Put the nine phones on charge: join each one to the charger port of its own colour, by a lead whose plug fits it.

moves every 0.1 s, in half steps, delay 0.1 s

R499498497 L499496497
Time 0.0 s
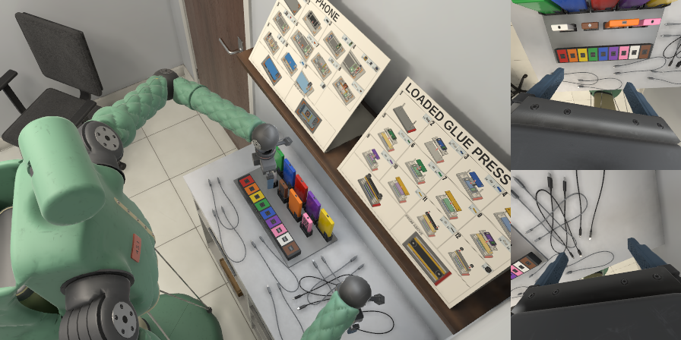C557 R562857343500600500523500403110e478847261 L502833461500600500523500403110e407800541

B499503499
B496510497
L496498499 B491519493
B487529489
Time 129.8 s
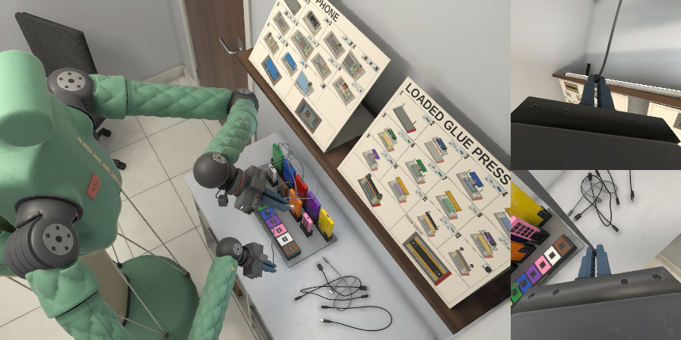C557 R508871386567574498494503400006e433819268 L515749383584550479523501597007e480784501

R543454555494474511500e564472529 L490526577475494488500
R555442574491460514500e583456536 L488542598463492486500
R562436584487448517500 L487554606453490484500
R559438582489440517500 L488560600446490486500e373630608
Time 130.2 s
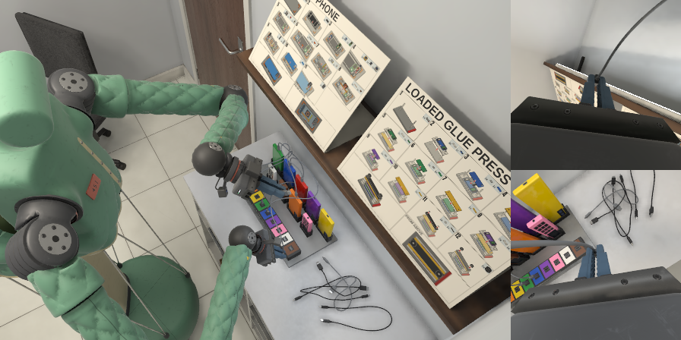C557 R518862398561579508516498401006e444814274 L513756399589538474520518596007e470796518

R557440575491436518500 L487564589442494489500
R553444569492434514500 L489566579440496494500e357602600
R549448568495434513500 L490568571439498498500e356586591
R545452568496434511500 L492570566438500504500e351584570
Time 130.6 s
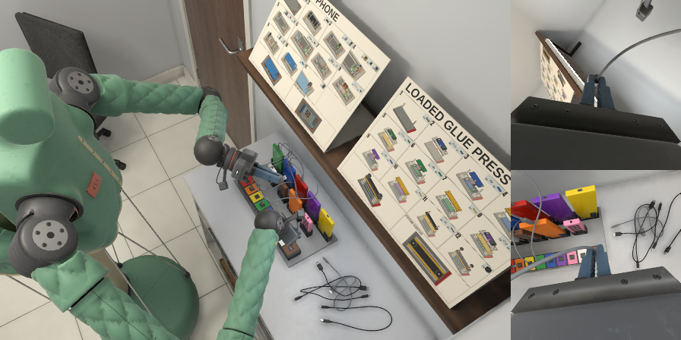C557 R530851413544586526558495418006e460801280 L511769417592520466518555582007e443820538

R545452568498430510500 L494576562436504510500
R544454570503428508500 L495580558435506518500
R541456573508424507500 L495590554434506526500
R536458574511424506500 L495590547437508532500
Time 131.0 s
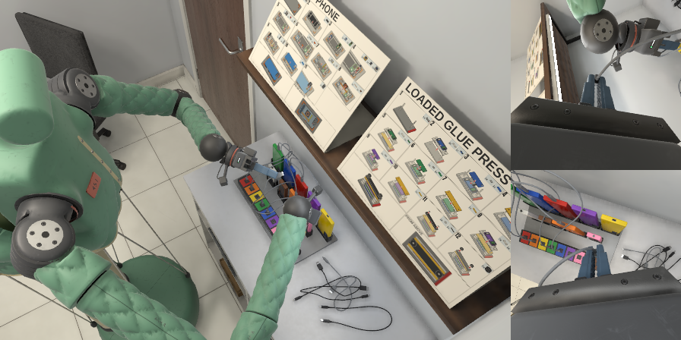C557 R539842428520588542590500456006e472790289 L510786429589511457512586549007e412836551

R533462577516420504500 L496596539436510540500
R529472575520422503500 L496594533440510546500
R520492576527424502500 L496596526446510552500e448500525
R513518573532428501500 L496596522451510556500
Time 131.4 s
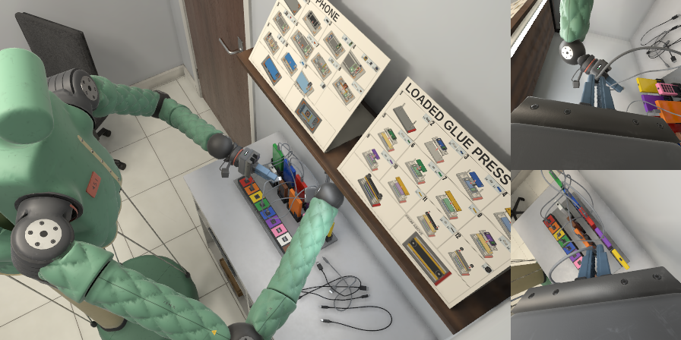C557 R546835444489583555599505511006e481788305 L510806438582515445486599506007e389843556

R504560557530440501500 L496600516453508561500
R498592538524458498500 L497602514458506565500
R494598517515476499500e488554564 L495606509463504569500
R495570502 L495602507471502570500
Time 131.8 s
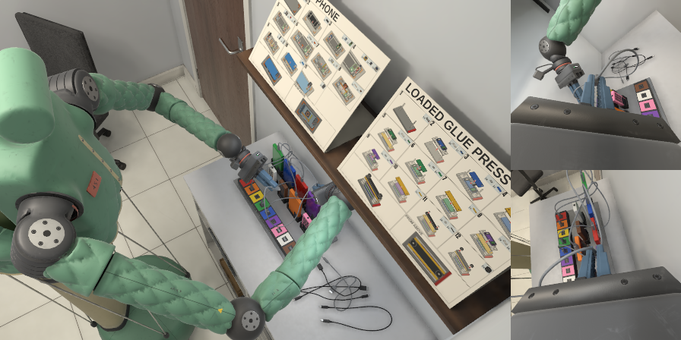C557 R547850455466571561588501548006e482800324 L510827442570528434445580476007e382839562

R498540495 L494604504477498572500
R495526496 L494612504482496575500e533492498
R499508497 L497618503490490571500
L499622504498486568500
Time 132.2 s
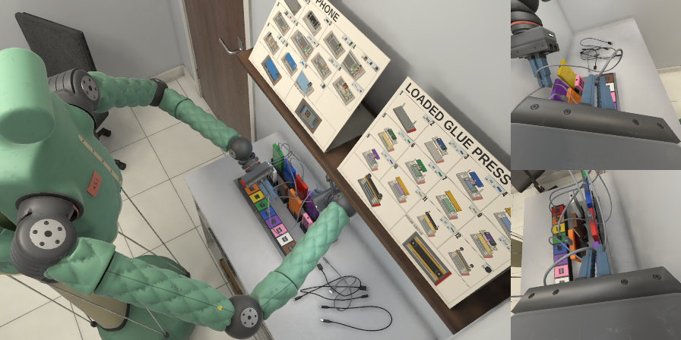C557 R547859455465570562587500549006e481805328 L509850443551548429415538464007e386835566

L499626504506482562500
L497628503511480556500
L497610503512484537500
L497584501507492515500
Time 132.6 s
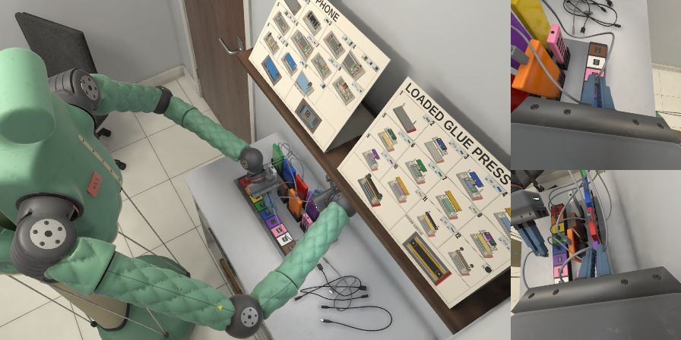C557 R547859455465571562587500549006e481805328 L509877444535569436412502453007e390840559

L496554499
R496496499 L496532499
L498514499
hold
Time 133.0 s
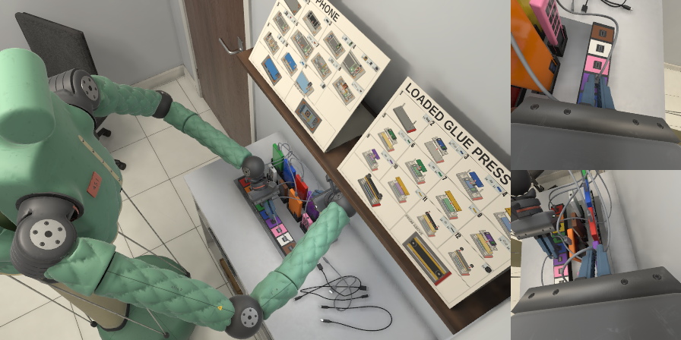C557 R547859455465571562587500549006e481805328 L509887444534571438413500452007e390843555

hold
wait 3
R498494495 L500496496
L498496493
R498496495
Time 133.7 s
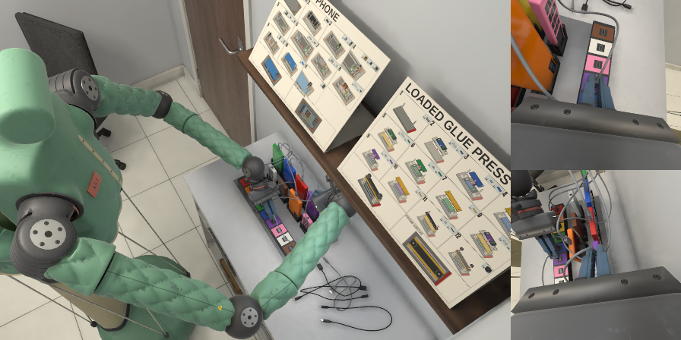C557 R547859455465571562587500549006e480805328 L509888444534571438412500452007e390843555

L499498497
hold
hold
R496498499 L496502499500496500500
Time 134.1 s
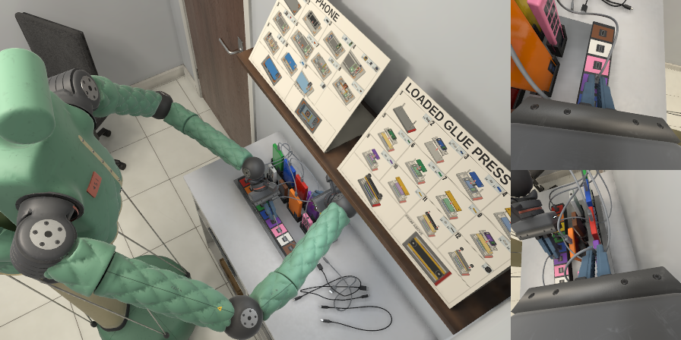C557 R547859455465571562587500549006e480805328 L509888444534571438412500452007e390843555

R496500499501498498500 L494506498
R497502497 L495508496498496499500
R497502497 L497506497
R497504497 L499504497
